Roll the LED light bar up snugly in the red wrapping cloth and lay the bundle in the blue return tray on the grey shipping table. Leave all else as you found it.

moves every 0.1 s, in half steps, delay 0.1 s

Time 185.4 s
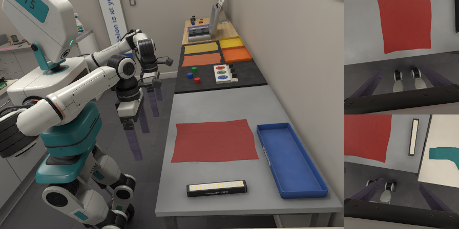C531 R455622407500600500493500400128e399567359 L463631483500600500493500400128e443572555

hold
B504500500
B514500500
B528500500
B541500500
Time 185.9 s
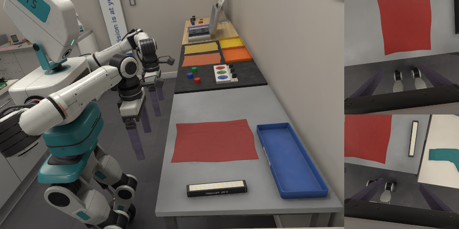C531 R461621407501600500493500400128e405567359 L469631483500600500493500400128e449572555

B551500500
B558500500
B560500500
B559500500
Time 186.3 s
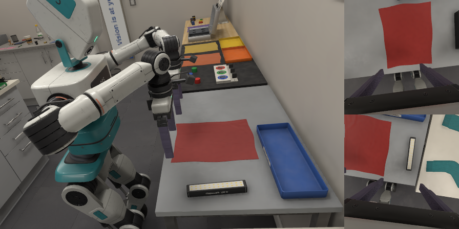C531 R486622405500600500493500400128e430567357 L494631481500600500493500400128e473572553

B554500500
B546500500
B535500500
B522500500
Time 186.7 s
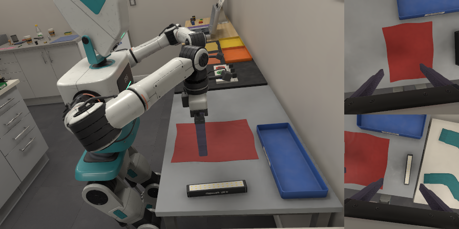C531 R507622404500600500493500400128e451567356 L515632480500600500493500400128e494572552

hold
hold
hold
hold
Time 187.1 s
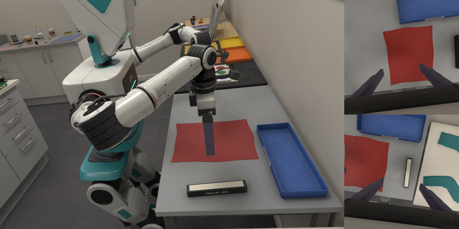C531 R508621404500600500493500400128e452567355 L516631480500600500493500400128e496572552

hold
hold
hold
R515518510516510499500 L505502509500492500494
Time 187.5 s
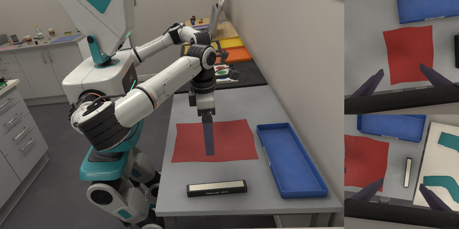C531 R509622404500600500493500400128e452567355 L516631480500600500493500400128e496572552

R532538522534522498497 L512506519500482500485
R549546525545532496500 L519510526500474500500
R559546527554538493494 L523512530500468500476
R563538520555542492500 L523512533500466500500
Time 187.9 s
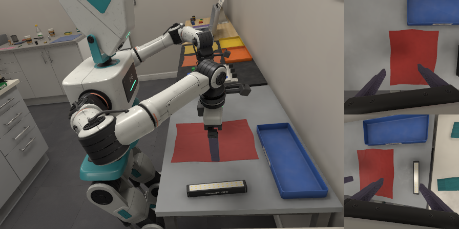C531 R519631409507595531472532409128e450577351 L520633485500600500512500401104e496573556

R565528510553546489491 L523510533500466500491
R565518499551550487500 L523510533500468500500
R567510489550550489497 L522510535500468500491
R563502479550552489500 L523510533500466500500
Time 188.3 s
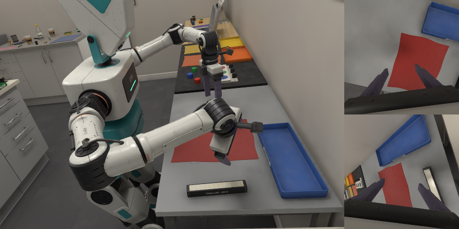C531 R533635409530575558449564443116e442587345 L525636492500600500537500407086e495574561

R559494472548552490497e454524483 L523512533500466500491
R552482468550552492500 L523512533500468500500
R548476463548552493497 L524510535500468500491
R541470464548552496500 L523510533500466500500
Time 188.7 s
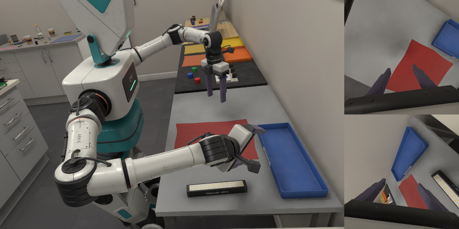C531 R545633402559549564440580494110e432592342 L531638500500600499559500419068e493575565

R533462468550550497497 L522512532501466499491
R526454472552548500500 L523512533501468499500
R520452478552544503497 L522510532500470500491
R512460489542534504500 L516508526500474500500
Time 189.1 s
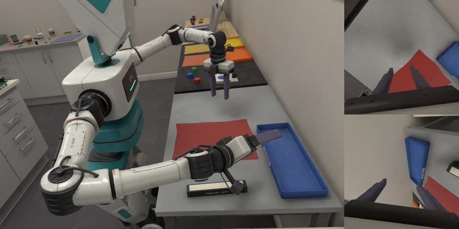C531 R551623396581526553447572546104e424594341 L536641507500600500577500437050e492577569

R507470499530522505500 L512506519500482500500
R506474503525518506500 L511504514500486500500
R504476502525518506500 L511504514500486500500
R504480504522514506497 L508504514500486500491
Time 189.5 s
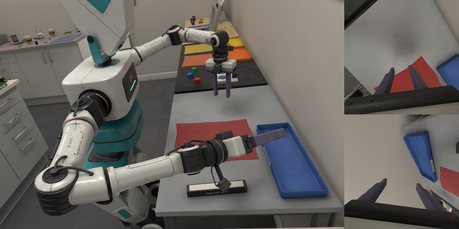C531 R552617396588519544453557568104e423592341 L538642511500600500585500447050e492578570

R501488507515510508500 L508504512500490500500
R500490506513508507500 L508504509501492499500
R500490500513510507500 L505502509501492499500e499490499
R500496500511510509500 L504502507500492500500e496496504
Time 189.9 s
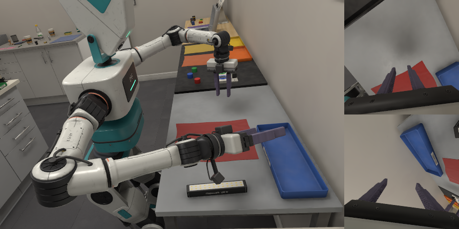C531 R552615397590519540456546577101e424585341 L540643513500600500589500454041e491577571

R501496501510508507500 L505502506500492500500e499500501
R501498504511508509500 L504504507500492500500
R500496506511508509500 L505502506500494500500
R500496503511508509497 L505502509500492500491
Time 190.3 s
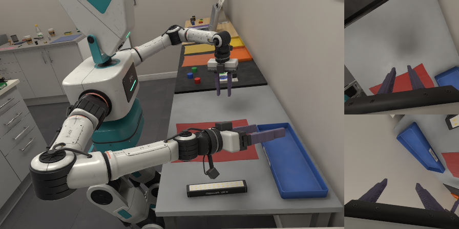C531 R552614397591521536459536584101e425583342 L541643515500600500591500459041e491577571

R498504504515512516500 L507504513500488500500
R497516506516516523500 L511506517500484500500
R494520508518518527500 L512506519500482500500
R491528505517518533497 L515506519500480500491
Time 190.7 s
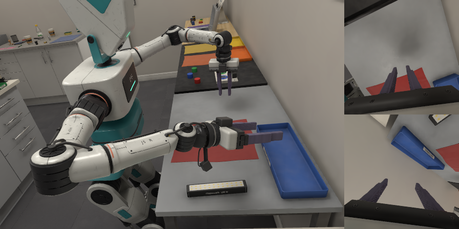C531 R552616399590532529464520591098e427579342 L543644518500600500595500470032e491578572

R482550501514522547500e526466513 L518508525500476500500
R468574498511528558497e535466517 L519510529500474500497
R452586496507528565500e538472517 L516508523500478500500
R438586493502524567497e539482515 L510504513500486500500
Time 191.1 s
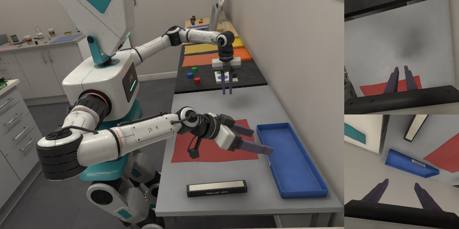C531 R545631398575564516479500598092e433573345 L547646523500600500599500487020e491579573

R424580489498522568500e541492514
R411570488495520571497e543500514
R403558487492516571500e545506515
R400548487492514568497e546510517
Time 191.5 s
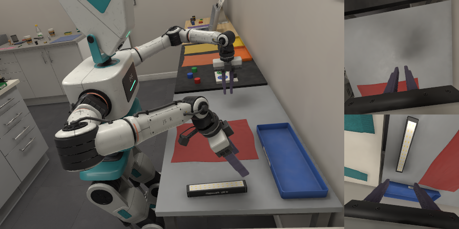C531 R526646396535594505495496600086e442573348 L547646524500600500599500490020e491579573

R407542489493510562500 L500500500
R425538491492508549497
R459542495495504527500
R487542498e510524499
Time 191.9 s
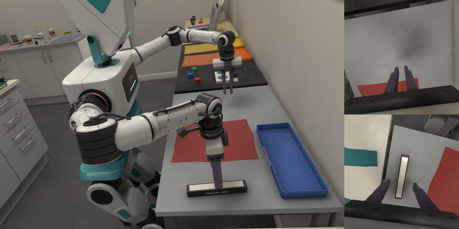C531 R510655394500600500502500600080e450574351 L547646524500600500599500490020e491579573

R497524497e502520496
R501506499e500510497
Re499500499
hold
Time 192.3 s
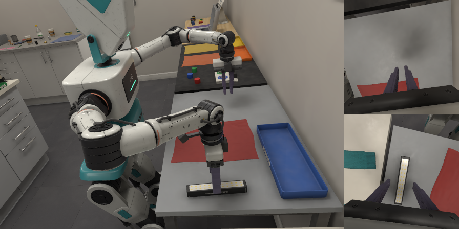C531 R510658394500600500502500600080e450577351 L547646524500600500599500490020e491579573

hold
R501524499500502500492
R503544497500502500478
R503544497
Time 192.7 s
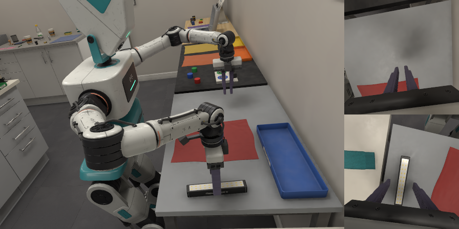C531 R510663394500600500503500600080e451578351 L547646524500600500599500490020e491579573

R500530500
R499516501
R500506500
hold
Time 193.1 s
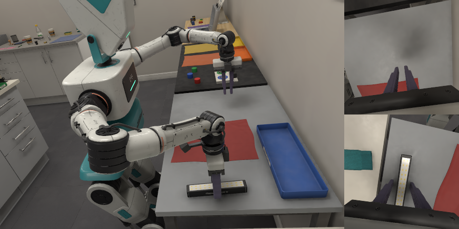C531 R511667394500600500503500600058e452580351 L547646524500600500599500490020e491579573

R500500500500500500462
hold
R500500500
hold
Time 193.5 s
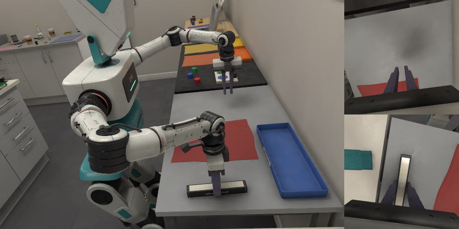C531 R511667394500600500503500600033e452580351 L547646524500600500599500490020e491579573

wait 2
R501474507
R504448518500504500500
R509442536500516500500
R511454553500530500500e528466526
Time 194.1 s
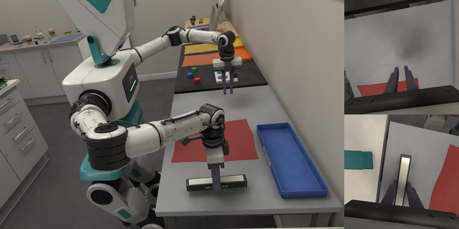C531 R511659398500600500508500600033e453577353 L547646524500600500599500490020e491579573

R515474566500542500500
R516492573500550500500
R515500574500554500500
R518498574500556500500
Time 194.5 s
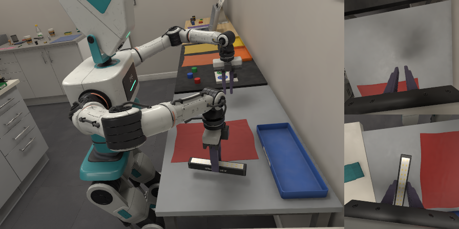C531 R515656413500600500544500590033e463572361 L547646524500600500599500490020e491579573

R516498575500556500500e545484551
R516500575501554499500e542484554
R515500574501554499500e539484556
R515500574500556500500e538486561
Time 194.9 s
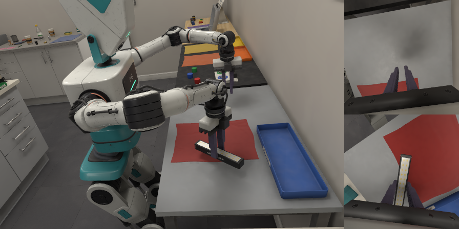C531 R519657430500600500577500564033e473568374 L547646524500600500599500490020e491579573

R516498575500556500500e536490562
R516498575501554499500e532490563
R516500575501554499500
R516500573499554499500
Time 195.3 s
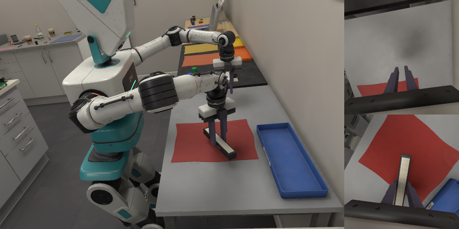C531 R522657446500600500596500526033e481566388 L547646524500600500599500490020e491579573

R516504573500552500500
R515512568501548499500
R511532553501532499500e520512556
R509546538500516500500
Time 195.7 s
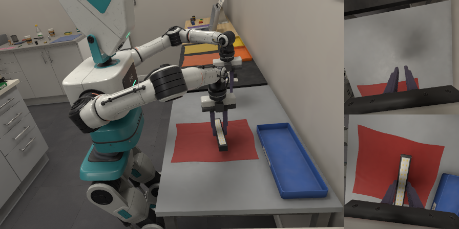C531 R525661461500600500600500493033e486568402 L547646524500600500599500490020e491579573

R505540523
R503530511501502499517
R501514504
hold
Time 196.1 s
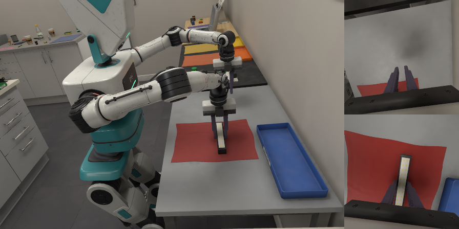C531 R526667464500600500599500489033e488572406 L547646524500600500599500490020e491579573

R500502500
hold
R500502500
hold
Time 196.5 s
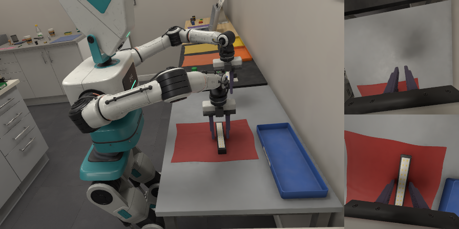C531 R526668464500600500599500490050e488572406 L547646524500600500599500490020e491579573

hold
R499472493 L505508476500500497500
R502448482499500499492 L507518449500500494500
R518454458500500497500 L509528425500500494500
R537472435499500496482e487486463 L512534411500500494500
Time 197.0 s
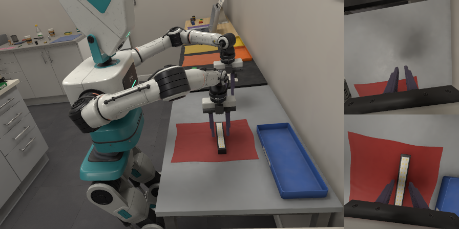C531 R527661461501600500599499490050e486569401 L548649516502600500599498490020e494580567

R555492421499500493500e488496461 L517536404499500493500
R566506421499500490483e494510464 L518538409497500491500
R575520434499500487500e502524479 L526542417497500489500
R584528449499500487497e509530497 L532546426499500487500
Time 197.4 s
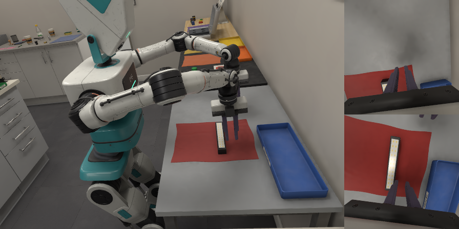C531 R540660445507600499599493490025e485570394 L552657496507600499599493490020e499584552

R568526464499500490500 L529538443499500490500
R545516477497500491500 L521522464499500493500
R521506491 L510510485
hold
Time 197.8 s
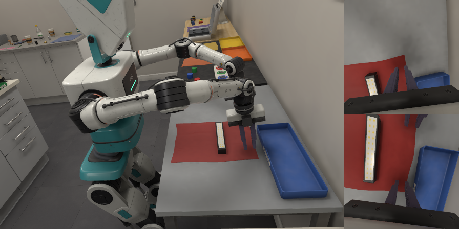C531 R552664438513599498599487490022e486575395 L557664485513599499599487490020e500588543

L500500500499500499500
hold
hold
R503512500 L507510499
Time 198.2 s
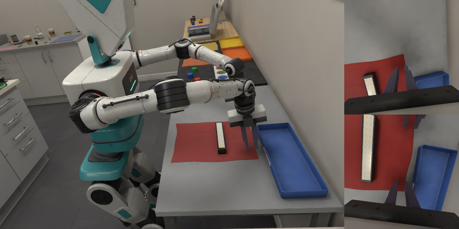C531 R552664438514599498599486490022e486575395 L557664485514599499599486490020e500588544

R506522500 L513522499
R504526502 L508526500
R501520501500500500506 L503520500500500500508
R496512501501500501500 L497510500500500503500
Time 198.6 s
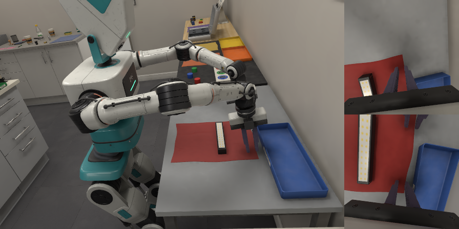C531 R553669438514599498599486490022e487578396 L559669485514599499599486490020e500591542

R496502501501500504510 L494504500501500504512
R494502500500500508500 L496502501501500507500
R496504501501500513500 L496504501501500513500
R497506500501500516500 L497504500501500516500
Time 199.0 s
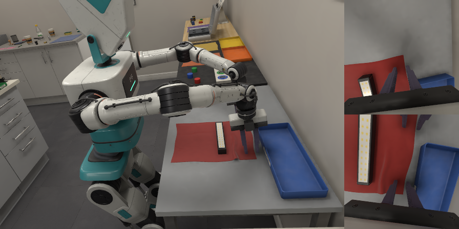C531 R552669438509600499599491490032e488580397 L558670485509600499599491490032e501592539

R499506499501500516489 L499504499501500516489
R497504500501500510500 L497502500501500510500
R496502501500500503478 L494500500500500503478
R494502500500500500500 L496500501
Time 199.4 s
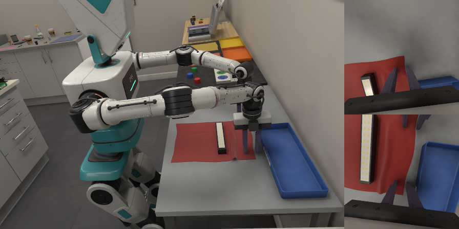C531 R552670438500600500599500490032e490583401 L557670485500600500599500490011e500594534

R494502500500500500468 L497500503500500500495
L497500500500500500495
R497502500 L497500500
hold
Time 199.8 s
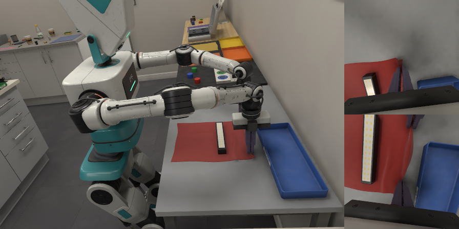C531 R551670438500600500599500490002e489583400 L556670485500600499599500490006e500593535

hold
hold
R493484501500500497500e495478491 L493482501501500499500
R484462501500500494500e488460478 L484462501500500494500
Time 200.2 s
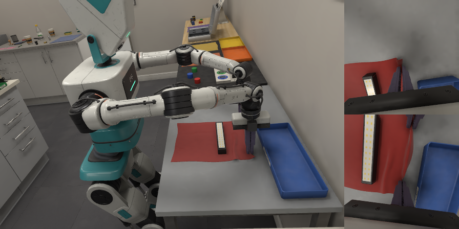C531 R550669438500600500599500490002e489581399 L556669485500600500599500490006e501592536

R472440502499500487500e476442460 L472442502499500487500
R455434504499500482500e463428449 L455434504499500482500
R436442505498500477500 L433442508496500479500
R421456506496500479500 L418456509496500479500
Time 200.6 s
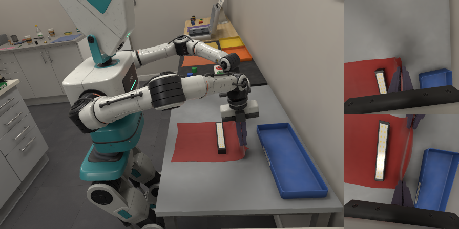C531 R541656439515599499598485490002e481566389 L546656486514599498598486490006e498582552

R416476508496500479500 L413476507498500477500e477458563
R416500508498500474500 L415500506498500474500
R423522506497500473500e479486478 L422522508498500472500
R432538507497500473500e499508490 L432538507498500474500
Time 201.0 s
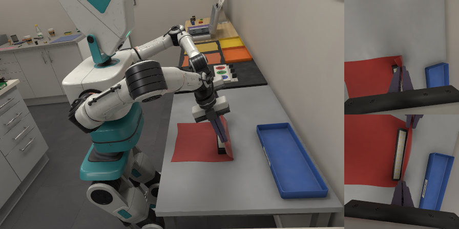C531 R523655441534594496593466490002e473557382 L528655488535594496593465490006e494576563

R447544506498500477500e511512506 L449544504498500477500
R463544505499500482500e519516518 L465544503499498482500
R482538504499500487500e522524515 L479540501499500487500
R496530501500500492513e518532508 L492530500499500493509
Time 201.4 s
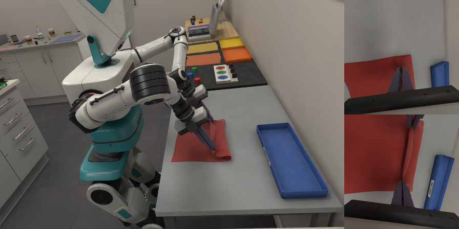C531 R514664442548588495587452491002e477561384 L519664489549587495587451491006e495579562

R500520500500500494500e511526500 L497520500
L500508500500500500500
hold
hold
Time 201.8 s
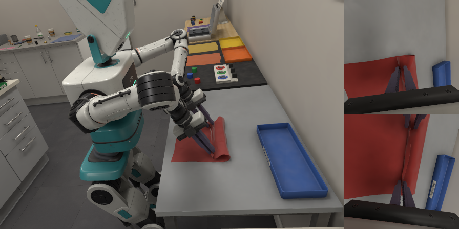C531 R514666442550587495586450491015e478564384 L519666489550587495586450491015e496581562

hold
R500500500500500500507 L500500500500500500507
R493496501500500506500 L493496501501500504500
R479490504501500513512 L480488502501500513505
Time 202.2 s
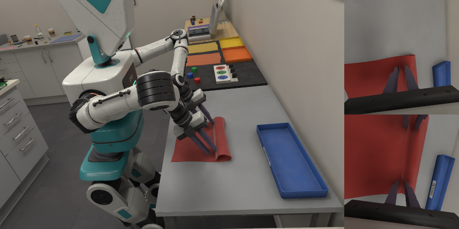C531 R514666442548587495587451491022e478564384 L518666489548587495587451491022e496581562

R481478507501500516500 L478472512501500516500
R495466510500500514511 L487454526501500513505
R513464523502500517500 L496444554502500517500
R526472539504500524508 L498444582504500524503
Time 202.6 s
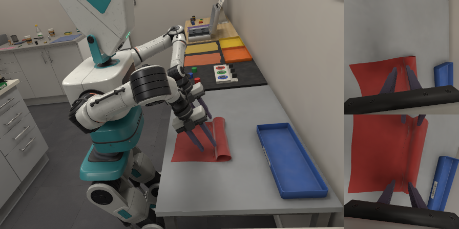C531 R512660445538593496592462490045e475559384 L515657495538592496592462491032e491575571

R535484552502500531500 L499448598503500530500
R541494561502500534507 L500454608503500533503
R539502562505500534500 L500458610503500533500e441498569
R537508559505500531500 L498458609503500533500e449498554
